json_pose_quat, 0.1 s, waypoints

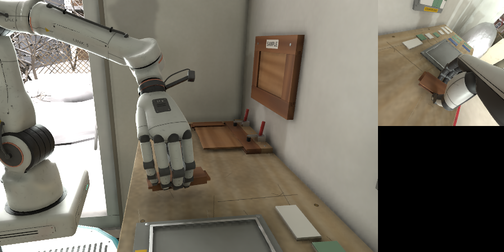R 468 -248 59, 8 1 -100, 13 -99 0, 44, tips 23 34 176, 29 100 178, 5 99 178, -17 97 173, -39 97 155. Camera 383 -781 356, 19 93 -32, 98 -20 0
{"arm": {"position": [0.468, -0.248, 0.059], "rotation": [0.000, -0.997, -0.064, -0.039], "gripper": 0.044, "thumb": [0.023, 0.034, 0.176], "index": [0.029, 0.100, 0.178], "middle": [0.005, 0.099, 0.178], "ring": [-0.017, 0.097, 0.173], "little": [-0.039, 0.097, 0.155]}}

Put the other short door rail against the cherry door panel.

{"arm": {"position": [0.535, -0.185, 0.063], "rotation": [-0.004, -0.997, -0.072, -0.038], "gripper": 0.029, "thumb": [0.024, 0.069, 0.166], "index": [0.029, 0.078, 0.173], "middle": [0.006, 0.088, 0.174], "ring": [-0.018, 0.093, 0.172]}}
